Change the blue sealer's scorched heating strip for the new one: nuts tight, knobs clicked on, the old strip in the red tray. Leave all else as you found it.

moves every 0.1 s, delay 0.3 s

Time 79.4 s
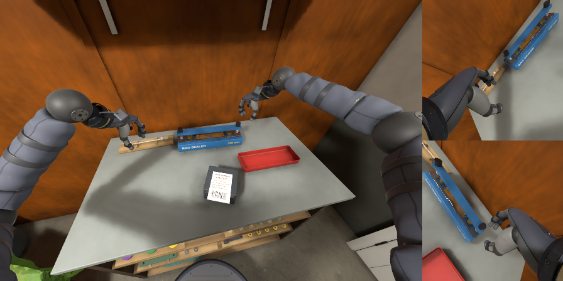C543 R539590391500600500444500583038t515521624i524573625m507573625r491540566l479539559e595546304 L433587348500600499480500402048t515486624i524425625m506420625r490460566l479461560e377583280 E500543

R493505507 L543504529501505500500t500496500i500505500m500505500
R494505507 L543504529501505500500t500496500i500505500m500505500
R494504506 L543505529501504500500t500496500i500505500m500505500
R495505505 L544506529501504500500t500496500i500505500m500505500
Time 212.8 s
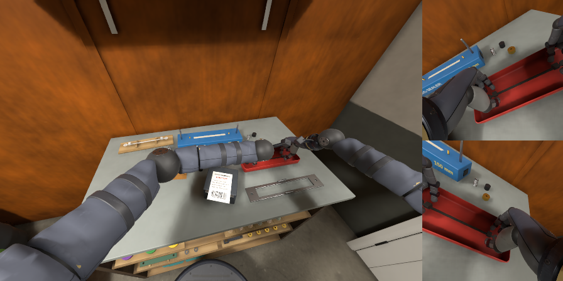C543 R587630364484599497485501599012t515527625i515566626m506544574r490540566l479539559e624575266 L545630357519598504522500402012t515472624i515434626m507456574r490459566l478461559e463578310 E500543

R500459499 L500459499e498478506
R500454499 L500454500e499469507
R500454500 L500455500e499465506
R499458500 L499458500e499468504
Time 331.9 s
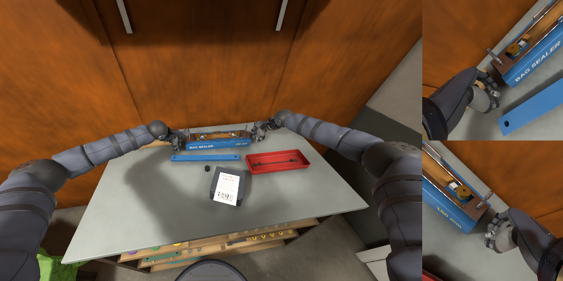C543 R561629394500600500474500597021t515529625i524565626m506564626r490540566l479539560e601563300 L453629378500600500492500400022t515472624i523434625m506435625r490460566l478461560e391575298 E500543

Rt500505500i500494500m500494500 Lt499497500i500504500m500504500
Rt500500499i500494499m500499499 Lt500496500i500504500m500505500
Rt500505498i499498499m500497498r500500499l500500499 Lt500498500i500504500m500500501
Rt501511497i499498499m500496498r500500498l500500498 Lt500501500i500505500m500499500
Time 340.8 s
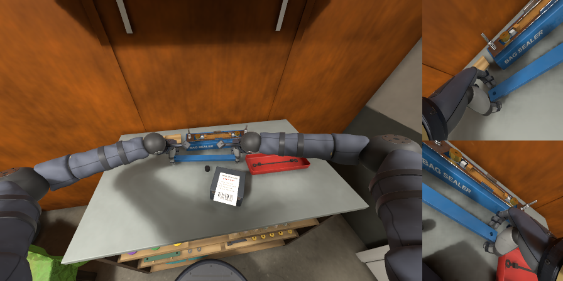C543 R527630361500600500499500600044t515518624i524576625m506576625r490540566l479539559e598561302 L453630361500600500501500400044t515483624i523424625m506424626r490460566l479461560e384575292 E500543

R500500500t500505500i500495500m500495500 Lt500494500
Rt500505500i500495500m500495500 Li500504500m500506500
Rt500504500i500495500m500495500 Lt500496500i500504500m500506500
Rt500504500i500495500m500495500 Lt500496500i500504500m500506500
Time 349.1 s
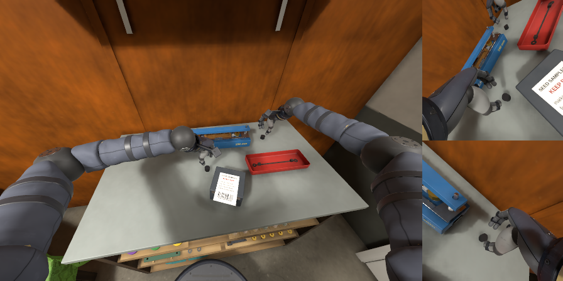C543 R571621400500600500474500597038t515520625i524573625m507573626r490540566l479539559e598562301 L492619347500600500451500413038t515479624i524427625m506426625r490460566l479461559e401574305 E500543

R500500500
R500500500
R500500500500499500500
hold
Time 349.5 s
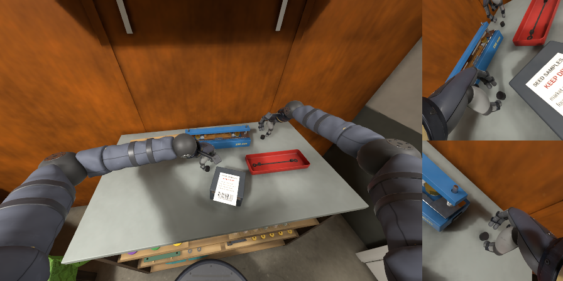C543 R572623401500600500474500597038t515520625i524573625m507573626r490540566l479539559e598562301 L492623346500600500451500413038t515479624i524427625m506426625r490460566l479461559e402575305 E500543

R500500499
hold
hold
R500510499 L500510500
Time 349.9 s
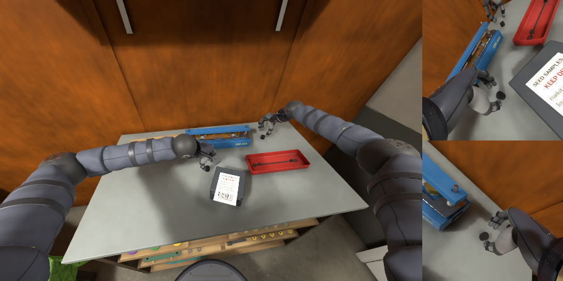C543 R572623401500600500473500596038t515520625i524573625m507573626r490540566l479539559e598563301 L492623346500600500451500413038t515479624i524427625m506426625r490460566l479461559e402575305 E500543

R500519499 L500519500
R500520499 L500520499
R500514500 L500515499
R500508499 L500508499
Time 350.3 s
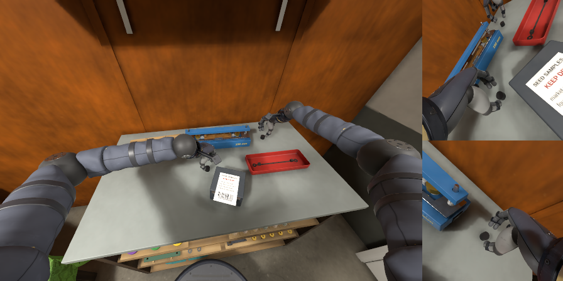C543 R572626400500600500473500596038t515520625i524573625m507573626r490540566l479539559e598565301 L492626347500600500451500413038t515479624i524427625m506426625r490460566l479461559e402578304 E500543

hold
hold
Rt500505500i500497501m500495500 Lt500497500i500503500m500504500
Rt500506500 Lt500496500i500504500
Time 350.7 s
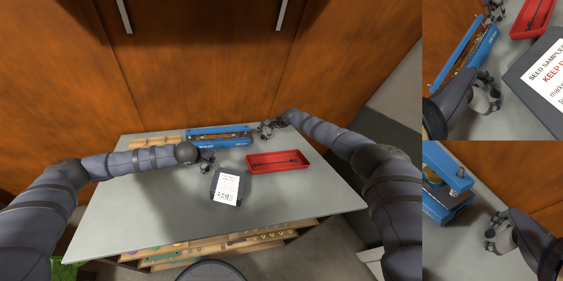C543 R572631400500600500473500596038t515520625i524573625m507573626r490540566l479539559e597567301 L492631346500600500451500413038t515479624i524427625m506426625r490460566l479461559e402580303 E500543

Rt500506500i500496500m500494500 Lt500496500i500504500m500504500
Rt500505500i500494500m500494500 Lt500497500i500504500m500504500
Rt500505500i500494500m500494500 Lt500497500i500504500m500504500
Rt500505500i500494500m500494500 Lt500497500i500504500m500504500
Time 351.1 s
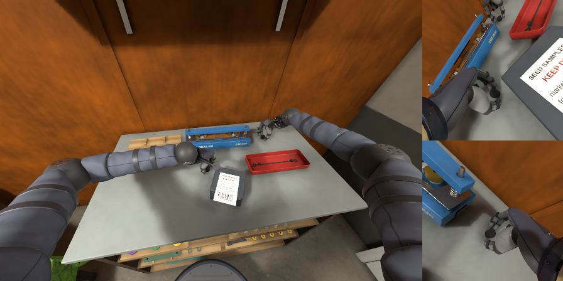C543 R572631400500600500473500596028t515526625i524570626m507568626r490540566l479539559e597567301 L492631346500600500451500413030t515476624i524431625m506430625r490460566l479461559e402580303 E500543

Rt500502500i500494500m500497500 Lt500497500i500504500m500504500
Rt500499499i500494499m500500499 Lt500497500i500504500m500504500
Rt500505498i499498499m500496498 Lt500497500i500504500m500505500
Rt501514496i499496498m499493497r500500498l500500499 Lt499501500i500505500m500500501
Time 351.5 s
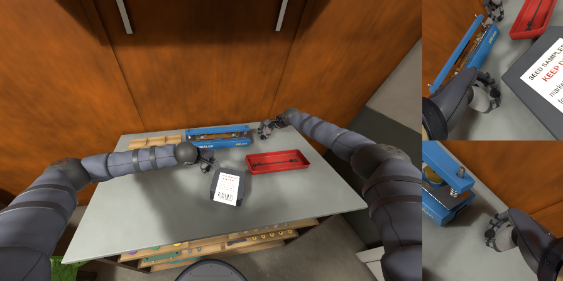C543 R572631400500600500473500596019t515529625i524563626m507563626r490540566l479539559e597567301 L492631346500600500451500413022t515473624i524436625m506435625r490460566l479461559e402580303 E500543

Rt502518495i498495498m499492497r500500497l500500497 Li500505500m500499500
Ri499494498l501500497 Lt500494499i500501500m500503499r500500499
Ri499493498m500492497r500500497l501501497 L500500500t502485496i499503498m500507497r500500497l500499498
Rt501515496r500500497 Lt502486497l501500497
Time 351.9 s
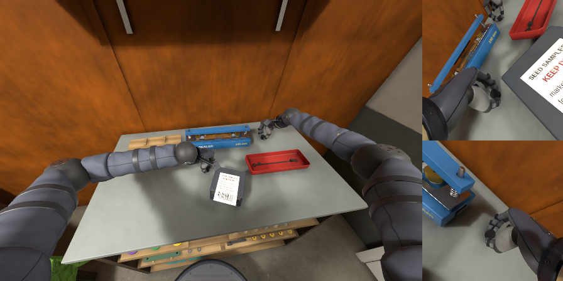C543 R572631400500600500473500596017t515530624i524561625m506562625r490540564l479539558e597567301 L492631346500600500451500413020t515474624i524440626m506437626r490460566l479461559e402580303 E500543

R499499500t501516496r500500497l500500498 L500499500t502487497i499505498r500500497l501500497
R499492500m500491497r500500497l500500498 L500492500t501487496i499506498m499507497r500500497l501500498
R500485500l500500498 L500485500i499507498r500500497l500500498
R501482500t501517495i498492498r500501497l500501498 L500483500t500486496r500500497l500500498e499488504
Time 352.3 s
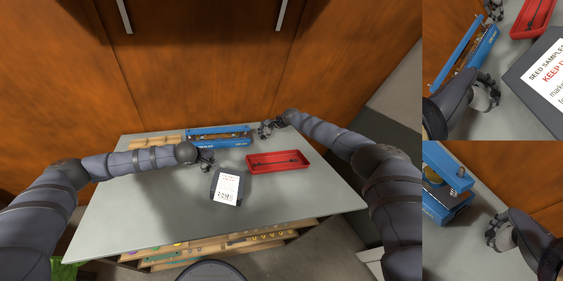C543 R572631400500600500473500596016t515530624i524561625m506562625r490540561l479540555e597567301 L492631346500600500451500413017t516470624i524439625m507438625r490460563l479461557e402580303 E500543

R500484499m499490496 L500484499r500500497l500500498
R500490500i498492497l500501499 L500490500r500499497l500499498
Rt501518494r499501499l500501499 Lt501485496m500508497l500499498
R500500500i499491497 Lr500499498
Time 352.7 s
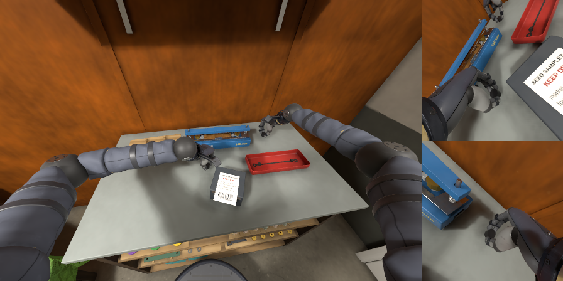C543 R571624400500600500473500596016t515531624i524562626m506562626r491541557l479540552e598564301 L492624346500600500451500413016t516470624i524439625m506438625r490460560l479461554e401575305 E500543

Rr499501499l500501499 Li498508498r500499498l500499499
R499499500 L499498501t501484495i498508497l500499499
R497493499 L496491506m500509496r499499499
R494485498500499500500e502491500 L492484513500498500500t501483495r499498499l500499499
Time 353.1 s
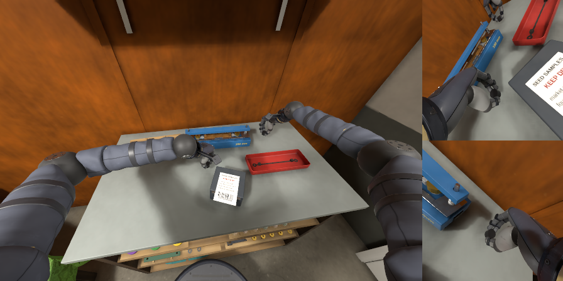C543 R572623400500600500473500596016t515531624i524561625m506562626r490542556l478542551e599563301 L492623346500600500451500413016t516470624i524439625m506438625r490459557l478459552e402575305 E500543

R488478497500497500500t501519494m500489495r500501500e502487500 L486477522500497500500
R482474495501495500500e503486500 L482472529501496500500
R476473494500493500500t501520493 L480471533501496500500
R473472494500493500500 L480471535500496500500t501482494
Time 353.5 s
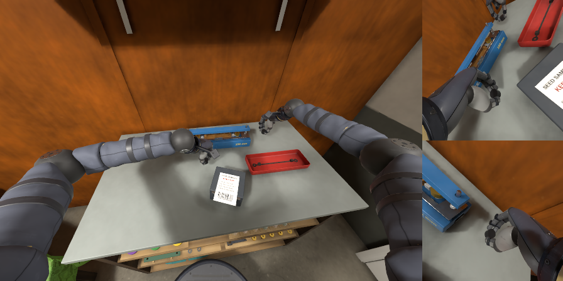C543 R569618400500600500471500596016t515531624i524561625m506562626r490542556l478542551e599560301 L489617352500600500453500412016t516470624i523439625m506438625r490457556l478458551e400571305 E500543

R471473493500492501500 L479473536501495500500i499509497
R471474492500492501500 L479475536501495500500
R470477492500492500500 L479477536501495500500e504486504
R471481493500492500500 L479480536501495500500e506486505
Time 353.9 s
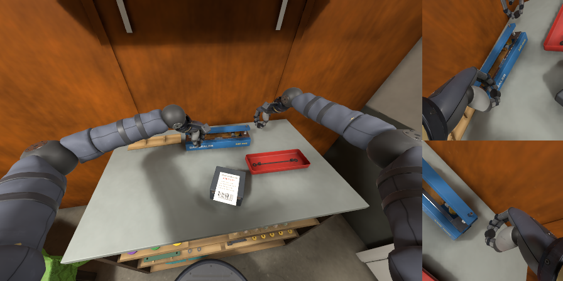C543 R558605397499600501461499592016t515531624i524561625m506562626r490543556l478542551e599555301 L480604367500600501459501409016t516470624i523439625m506438625r490457556l478458551e399565306 E500543

R476489495500493501500 L481488531501496500500
R482496496500495501500 L485497525501497500500
R490502497 L491505515
R496506499 L497510506500499500500
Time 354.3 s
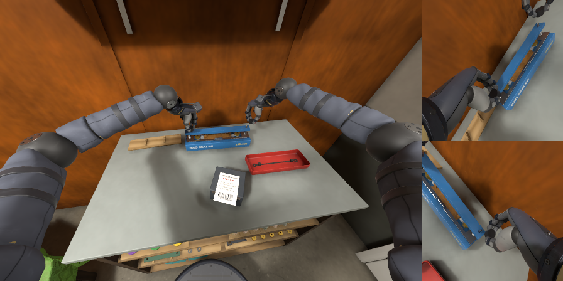C543 R546598394499600501451499587016t515531624i524561625m506562626r490543556l478542551e597552303 L472597382500600502465501406016t516470624i524440625m507438625r490457556l478458551e401560308 E500543

R500506499 L500508501
R500503500 L500504500
R500501500
hold
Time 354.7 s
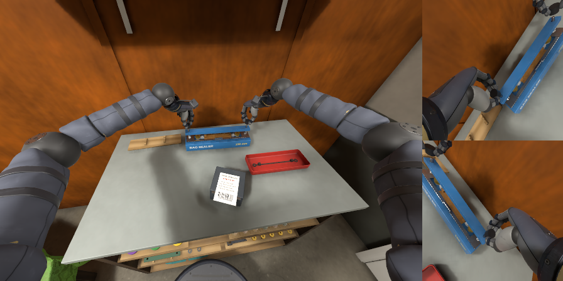C543 R543600394498600501449499586016t515531624i524561625m506562626r490543556l478542551e596553304 L469600386500600502467501406016t516470624i524440625m507438625r490457556l478458551e402562308 E500543

hold
L500500500
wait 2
R501503500501500500500 L500503500501500501500
R501506500501500499500 L501506501501500502500
R501508500 L501507501
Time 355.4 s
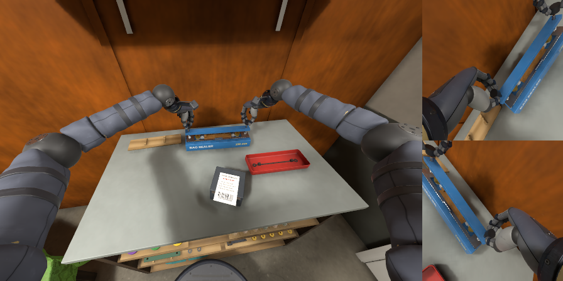C543 R543600394498600501449498586016t515531624i524561625m506562626r490543556l478542551e596553304 L469600386500600502467502406016t516470624i524440625m507438625r490457556l478458551e402562308 E500543

R500507501 L500507500
R500507500t500520493m499488494 L499507500
R500507500 L499507500
R500505500
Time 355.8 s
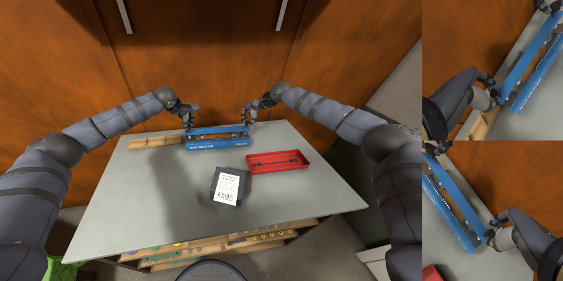C543 R543603394499600502449498586016t515531624i524561625m506562626r490543556l478542551e596554304 L469603387498600503467502406016t516470624i524440625m507438625r490457556l478458551e403563308 E500543

R500502500 L500502500
hold
hold
hold
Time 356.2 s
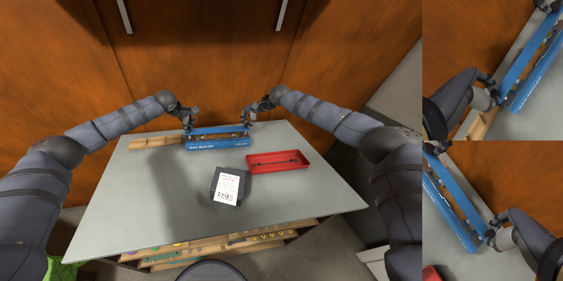C543 R543605394499600502449498586016t515531624i524561625m506562625r490543556l478542551e596555304 L469605387498600503467502406016t516470624i524440625m507438625r490457556l478458551e403564308 E500543

Rt500510498i499495499m500494498 Lt501491497i499504498m500505498
Rt501500500i500500501m500499500 Lt499500500i500501500m500501500
Rt500499500i500501500m500501500 Lt500501500i500498500m500498500
Rt500498499i500503499m500503499 Lt500502500i500497500m500497500
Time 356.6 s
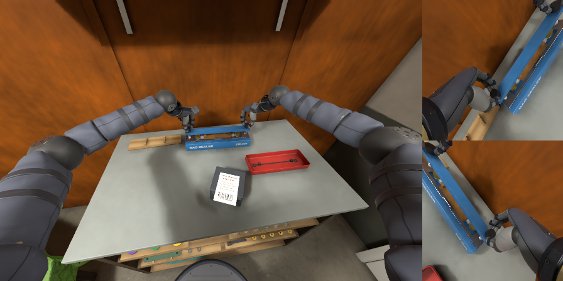C543 R543605394499600502449498586016t515531624i524561625m506562625r490543556l478542551e596555304 L469605387498600503467502406016t516470624i524440625m507438625r490457556l478458551e403564308 E500543

Rt500497499i500504499m500504499 Lt500503500i500496500m500496500
Rt500495500i500507500m500506500r500499502l500499501 Lt500504500i500494500m500495500r500501502l500501501
Ri500505500m500504500r500500504l501497503 Lt500502500r501503503l501503503
R500500499t500498500r500499504l500499504 Lt500501500r500501505l500501504
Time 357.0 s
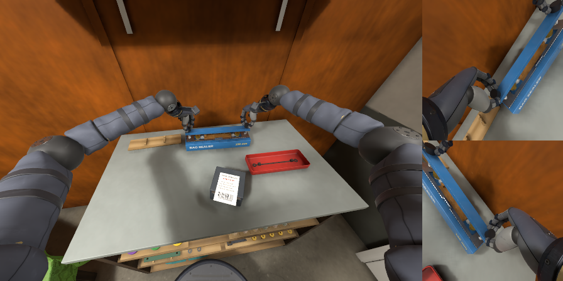C543 R543605394499600502449498586021t515528624i524564625m506565625r490543556l478542551e596555304 L469605387498600503467502406021t515473624i524437625m507436625r490457556l478458551e403564308 E500543

R500497499i499500500r500497504l500499503 L500497499r500501504l501501503
R500492500m501500500r500498504l501499505 L500492499499500499500l501501505
R499488500499500500500r500499505 L500488499498500498500r500500502
R499489499r500501503l501500504 L500489499i500499500r500500502l500500504
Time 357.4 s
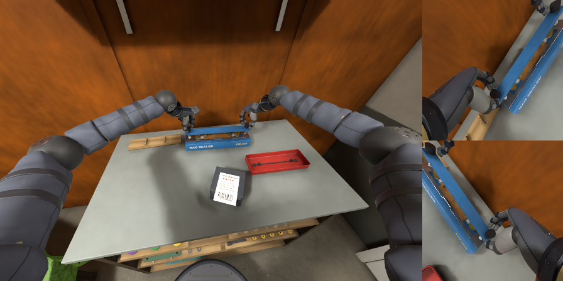C543 R543605394499600502449498586030t515524624i524569625m506569625r490542560l478540554e596555303 L469605387498600503467502406029t515475624i524432625m507431625r490459560l478460554e403564308 E500543

R499493500499500499500r500500502 L500492499499500499500r500500502l500500502
R500497500 Lr500500502
Lr500500502
Lr500500502
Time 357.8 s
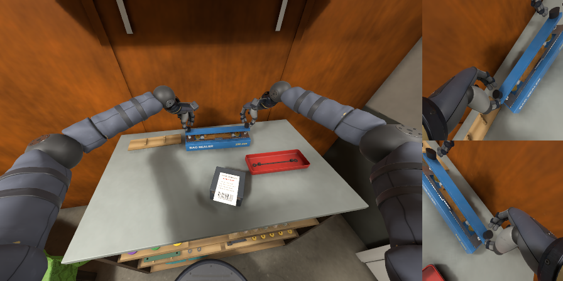C543 R543601394499600501449499586030t515524624i523569625m507569625r490540565l479539559e595553304 L469601386500600501467501406029t515476624i524431625m507431625r490459563l478461559e403562308 E500543

Rt500504500i500495500m500496500 Lt500496500i500504500m500505500
hold
Ri500495500m500496500 Lt500496500m500505500
Rt500503500i500495500m500496500 Lt500496500i500504500m500505500
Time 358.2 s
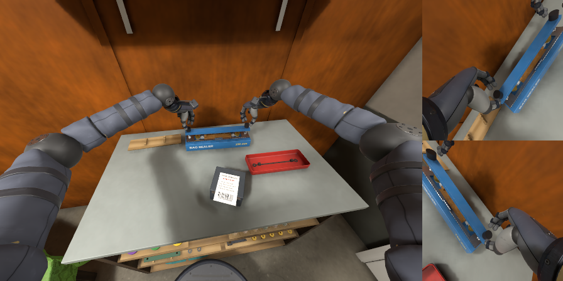C543 R543601394500600500449500586028t515525624i523568625m507568625r490540566l479539560e595553304 L469600386500600500467500406028t515475624i524431625m507432625r490459566l478461559e403562308 E500543

Rt500503500i500495500m500496500 Lm500505500
Rt500503500i500495500m500496500 Lt500497500i500504500m500505500
Rt500503500i500495500m500496500 Lt500497500i500504500m500505500
Rt500503500i500495500m500496500 Lt500496500i500504500m500505500
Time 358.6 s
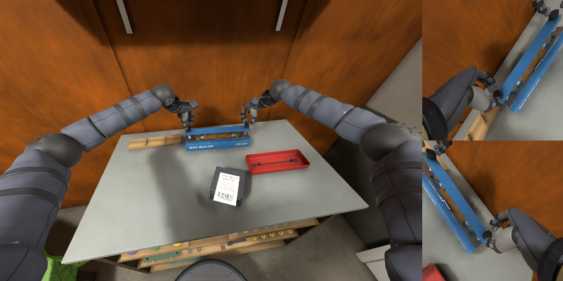C543 R543601394500600500449500586017t515530624i524561625m507563625r490540566l479539560e595553304 L469600386500600500467500406016t515469624i524437625m507439625r490459566l479461559e403562308 E500543

Rt500503500i500494500m500495500 Lt500496500i500504500m500505500
Rt500504500i500494500m500495500 Lt499496500i500504500m500506500
Rm500495500 Lt499496500i500504500
Rt500504500m500495500 Lt500496500i500504500
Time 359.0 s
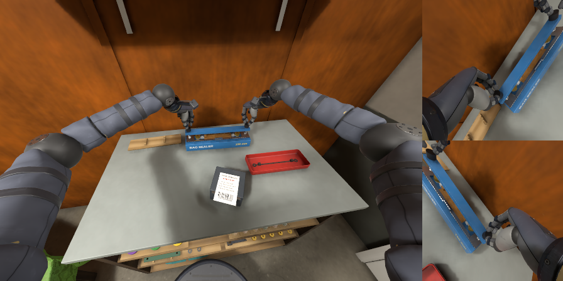C543 R543601394500600500449500586008t515533624i524555626m507557625r490540566l479539560e595553304 L469600386500600500467500406007t516465624i524441625m507446626r490459566l479461559e403562308 E500543

Rt500504500 Lt500496500i500505500
Rt500504500 Lt500496500i500505500
Rt500504500 L500502500t500499500i499500500
Rt500504500 L500507500t501494498i499502499m499503498r500500499l500500499
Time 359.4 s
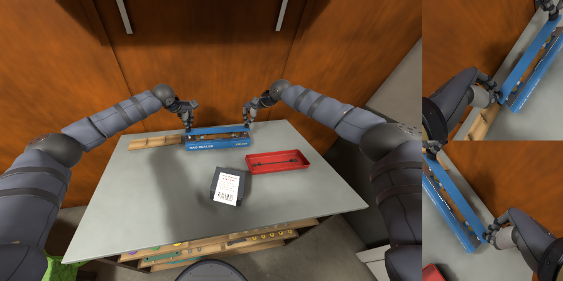C543 R543601394500600500449500586000t515538624i524550626m507551625r490540566l479539560e595553304 L469600386500600500467500406000t515461624i524447625m507450626r490459566l479461559e403562308 E500543

Rt500502499i500498499m499498499 L500510500t501487495i498506497m499506496r500500497l501500498
Rt500508497i499495498m499495498r500500498l500500498 L500511500t502480492i498509496m499509495l501500497
Rt500509497r500500497l501500497 L500515500r500500497
Rt500503499i499498499m500499499r500500497 L499518501r500500497l501499497e500503500
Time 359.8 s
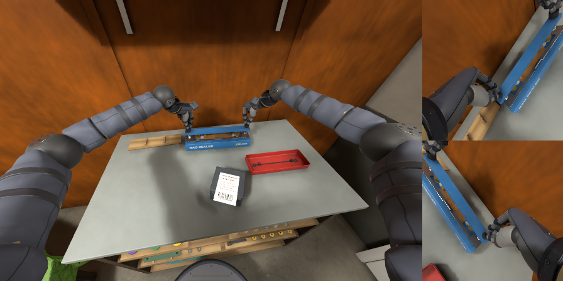C543 R543600394500600500449500586000t515541624i524551626m506551625r490540566l479539560e595553304 L469602387500600501467501406000t515458624i523449625m506450625r490459565l479461559e403563308 E500543

R500504502r500500497l500500497e501498500 L499519501r500500497
R500509503e501499500 L499520501498500501500r500500497l500500498
R500512504r500501498l500501498 L499515501r500499497l500500498
R500513504 L499508501l500500498
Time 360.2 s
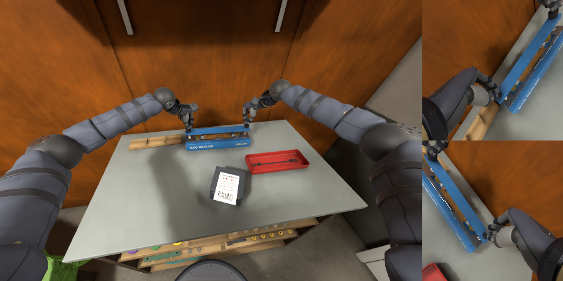C543 R543601394500600501449500586000t515541624i524550625m506550625r490540562l479539556e595553305 L470602387501600502467502406000t515457623i523450624m506452624r490460561l479460555e403563310 E500543

R501516503i500499500 L499501501r500499498l500499498
R502519502t501511497i499495499m500495499 L500496501r500499498
R503521501t502519493i498493497m499493497r500501499l500500499 L501494502l500499499
Rt503521492i498493497m499492497r500501498l500501498 L501496503r499499499l500499499
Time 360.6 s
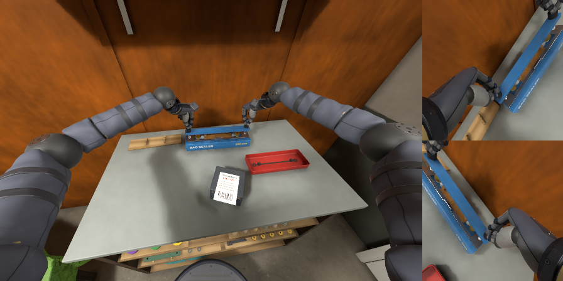C543 R542602394499600501449498586000t515539624i523547624m506549624r490541561l479540555e595554305 L469602387500600500467500406000t516456623i524449625m507451624r490459558l479460552e403562309 E500543

R503517501r500501497 Lr499499499l500499499
R503509501m500495497l500501498
R502503501r500501498
R502497501
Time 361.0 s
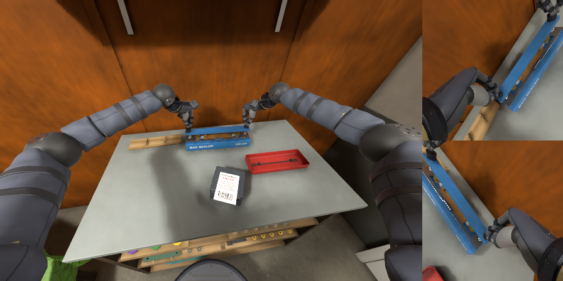C543 R543602395499600502449498586000t515539625i523546624m505545624r490542558l478541553e595554305 L469600387500600500467500406000t516456623i524449625m507451624r490458556l478459551e403562310 E500543

R501495501t502518493i498495498m500498498 Lt501487494i498506498m499505497r500500501l500500501
R500495501t501504497i500505500m501508500r500498502l500500501 Lt501500498i500496500m500494500r500501504l501501503
R499498499t500488500i501516501m501518501r500498507l501498506 Lt500515500i502485501m500483501r500502508l501502507
Rt500482501i500515500m501520502r500499505l501498507 Lt500520501i501482501m500480501r500501506l500501504
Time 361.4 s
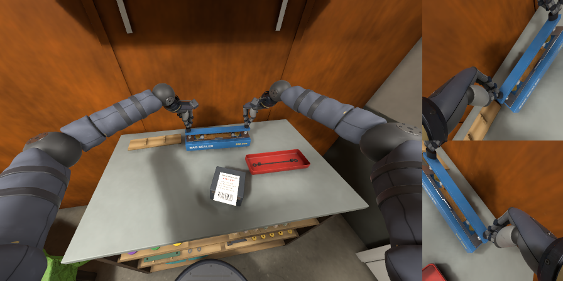C543 R543601394500600500449500586000t515542624i524548625m505547624r490543557l478542552e595553304 L469600386500600500467500406000t516456623i524449625m506451624r490457556l478458551e403561308 E500543

Ri500516501r500500503 Lr500500502
Ri499509500r500500502l500499502 Li499494500r500500502l500500502
Rm500502500l500500501 Lt499502501m500499500
Rr500500502l500500501 Lr500500502
